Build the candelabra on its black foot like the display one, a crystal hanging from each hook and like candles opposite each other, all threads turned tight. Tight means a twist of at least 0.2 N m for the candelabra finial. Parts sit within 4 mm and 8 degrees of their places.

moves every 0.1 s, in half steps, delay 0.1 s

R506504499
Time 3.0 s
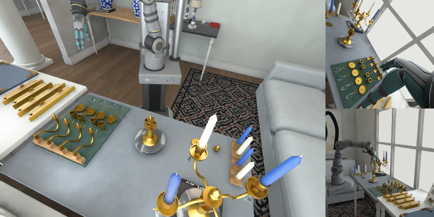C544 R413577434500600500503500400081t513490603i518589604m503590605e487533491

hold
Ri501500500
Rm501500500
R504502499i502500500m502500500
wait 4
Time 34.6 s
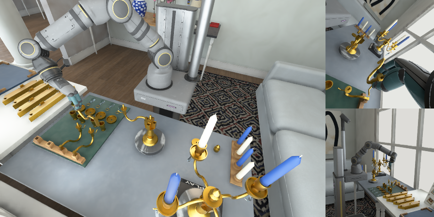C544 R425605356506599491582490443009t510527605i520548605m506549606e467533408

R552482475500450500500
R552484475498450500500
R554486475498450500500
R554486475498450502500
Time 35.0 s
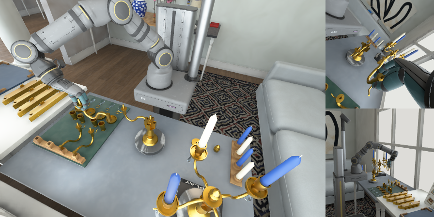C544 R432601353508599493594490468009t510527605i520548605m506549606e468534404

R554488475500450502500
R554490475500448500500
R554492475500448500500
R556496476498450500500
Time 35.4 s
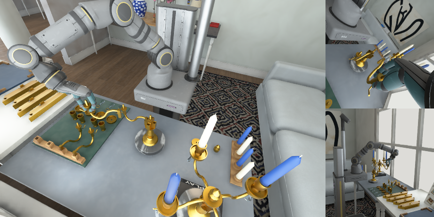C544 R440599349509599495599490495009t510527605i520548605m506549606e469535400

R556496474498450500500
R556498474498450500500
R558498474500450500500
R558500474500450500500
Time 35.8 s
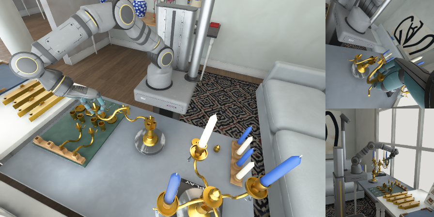C544 R448599345511599497597490522009t510527605i520548605m506549606e471536396

R558502474500450500500
R558504474500450500500
R561504472498450500500
R561506472498450500500
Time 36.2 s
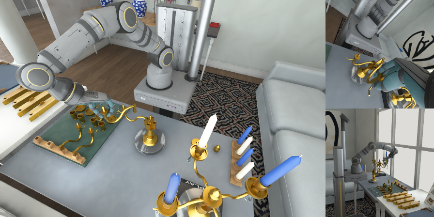C544 R457599341511599499587491548009t510527605i520548605m506549606e473538391

R562508473498448498500
R562512473500448498500
R565514471500450500500
R567518471500450500500
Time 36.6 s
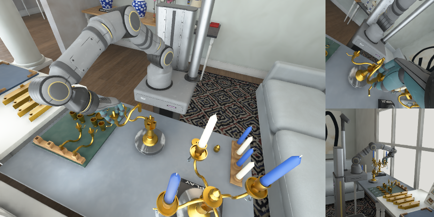C544 R466600337511599502571491570009t510527605i520548605m506549606e476540386

R569524469498450500500
R569528469498450500500
R567536471498454500500
R560540474500458500500
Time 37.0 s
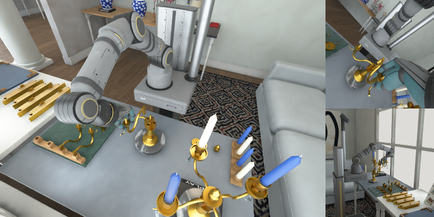C544 R477603333510599504549491586009t510527605i520548605m506549606e480542380

R545532482500470500500
R526520490
hold
hold
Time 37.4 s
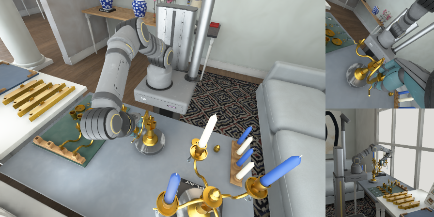C544 R483608330510599506535491593009t510527605i520548605m506549606e484546376

hold
hold
hold
R500502498
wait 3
R501516496500510500500
R501528494500516500500
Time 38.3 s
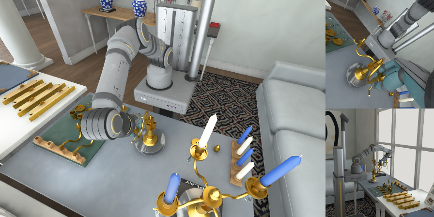C544 R483608330510599505535492593009t510527605i520548605m506549606e484546376

R501536496500516500500
R503532496
R502528498
R502524498500502502500
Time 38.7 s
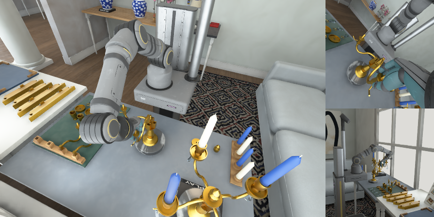C544 R483613330510599505542492591009t510527605i520548605m506549606e483547375

R502526498
R502528498e492502503
R502530498e492504501
R502530498
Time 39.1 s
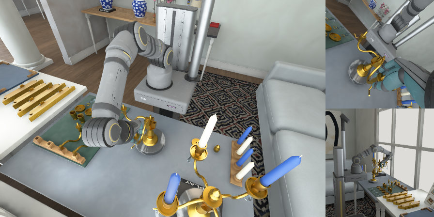C544 R483616330510599504542492590009t510527605i520548605m506549606e483548375

R502530498
R502530498
R501526496504500499500
R501522496508500497500
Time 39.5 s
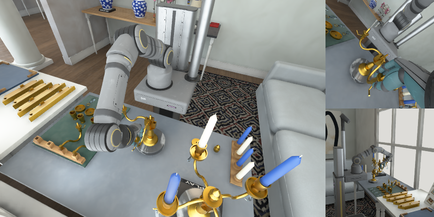C544 R483621330510599504542492590009t510527605i520548605m506549606e483549374

R501514496508500497500
hold
hold
hold
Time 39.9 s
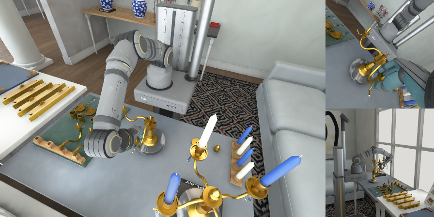C544 R483623329511599508542488590009t510527605i520548605m506549606e483553372

hold
Rt500502499i499495498m500495497
Rt500501500i500498500m500498500
R500504498500502500500t501500500i500501500m500501500
Rt500499500i500502500m500502500
Rt500499500i500502500m500502500
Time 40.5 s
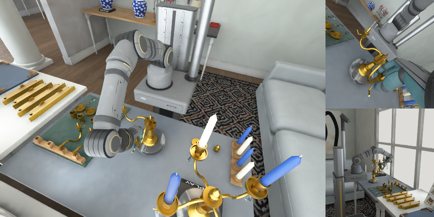C544 R483623329511599508542488590011t510526605i521549605m506550607e483553372

Rt500498500i500503500m500502500
R502502498t501495499i500506500m500506499
Rt502490499i500511500m500511498
Rt503487499i500513500m500512499
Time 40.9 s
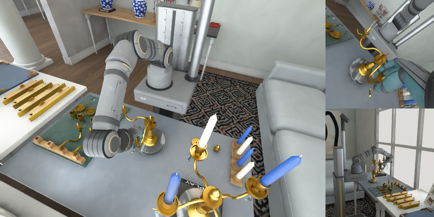C544 R483623329511599508543488590019t510523605i521554605m506555606e482553372

Rt502492500i499509500
Rt501497500m500503500
R500500498
R485486504
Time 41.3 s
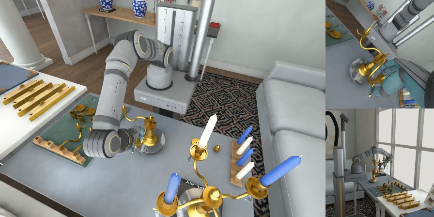C544 R483623329511599508543488590038t512514605i520564605m506564605e482553372

R468468510
R453452518500504500500
R446444523500512500500
R449444529500526500500
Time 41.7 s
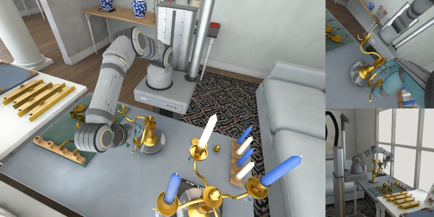C544 R478618331511599508544488589038t512514605i520564605m506564605e481551373

R455448534502538500500
R462454541502546502500
R469460546502548502500
R473466551500550502500
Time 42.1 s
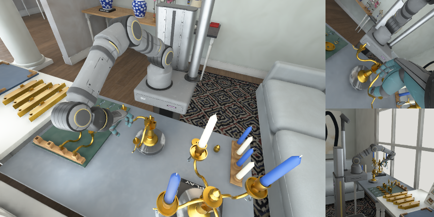C544 R471609337512599506560488579038t512514605i520564605m506564605e478545380

R477470551500550502500
R477474551500550502500
R479476550502550500500
R479478550502550500500
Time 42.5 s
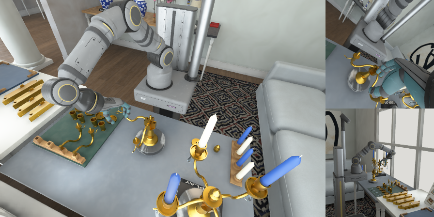C544 R466604345512599502579489560038t512514605i520564605m506564605e477536390

R477480547502550500500
R475482547502550502500
R473484545502550502500
R474486543500550502500
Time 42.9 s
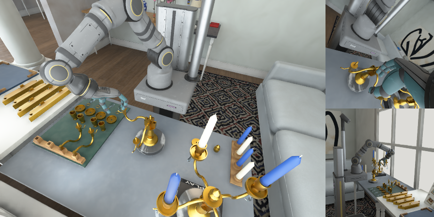C544 R462601352512599500593489536038t512514605i520565605m506564605e478530398

R472488540500550500500
R468490538500550500500
R466494538502550500500
R463496535502550502500
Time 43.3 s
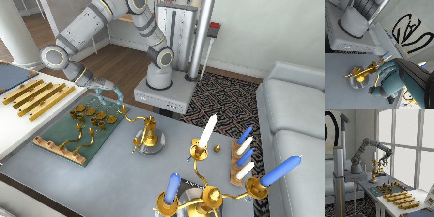C544 R457599359511599496599489510038t512514605i520565605m506564605e480526405

R461500533502550502500
R462502529502550502500
R460506525502550500500
R458510522502550500500
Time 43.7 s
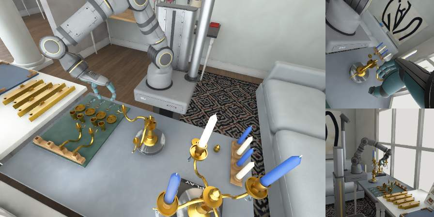C544 R451598364509599495598490482038t512514605i520564605m506564605e482524410

R457514518502550500500
R455516516502550500500
R456518512502550500500
R456520510502550500500
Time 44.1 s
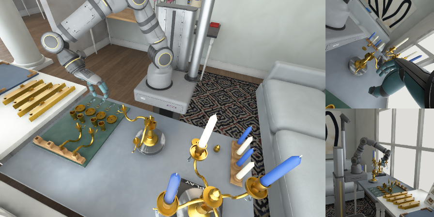C544 R443600367507600493590490456038t512514605i520564605m506564605e481523413

R457524506502552502500
R457526504502552502500
R457528502502550502500
R458530498502550500500
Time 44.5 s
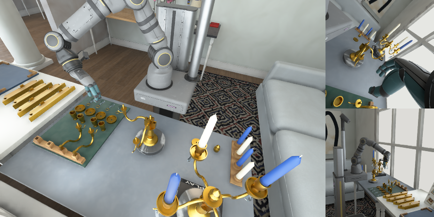C544 R436603368505600493574491433038t512514605i520564605m506564605e480524414

R460532498502550500500
R460534496502550500500
R460534494500550500500
R461536492500550500500
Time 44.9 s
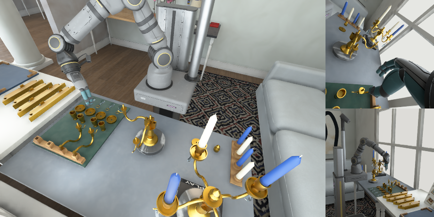C544 R429608368503600493553492416038t512514605i520565605m506564605e479524415

R461538492500552500500
R463540491502552500500
R463542491502552500500
R465544489502550500500
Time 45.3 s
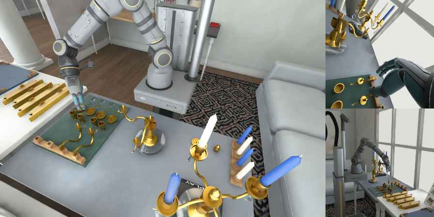C544 R422614367502600492528492404038t512514605i520565605m506564605e477525415

R465548489502550500500
R467552487502550500500
R467556487500550500500
R470558486500550500500
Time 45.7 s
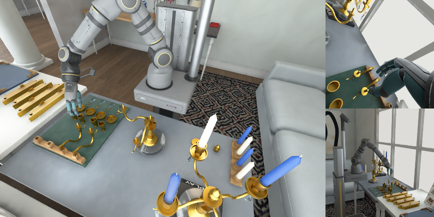C544 R416621366500600494501494400038t512514605i520565605m506564605e475526414

R473564488500550500500
R479568489502548500500
R485570492502544500500
R493554493502530502500
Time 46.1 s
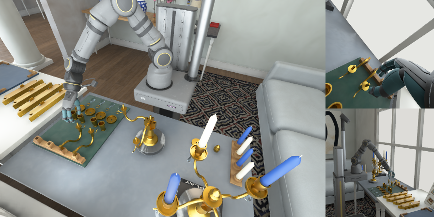C544 R412631364499600494475494403038t512514605i520565605m506564605e471529413

hold
R503514496500506502500
R504504499
hold
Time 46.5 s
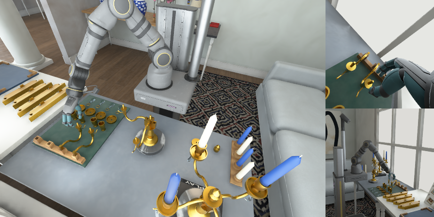C544 R411636364498600495465494406038t512514605i520565605m506564605e468531412

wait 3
R505502497
hold
hold
R507526497498500500500
R507548495
R507564495
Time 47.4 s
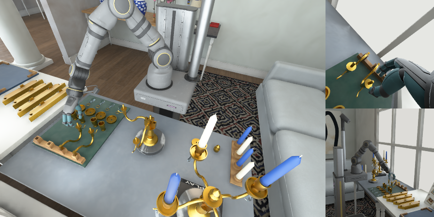C544 R411636364498600495465494406038t512514605i520565605m506564605e468531412

R505566495e451548491
R505556495
R505546495
R505532497
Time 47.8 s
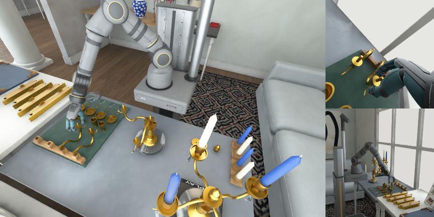C544 R411646363498600494465494406038t512514605i520565605m506564605e463536411

hold
hold
hold
hold
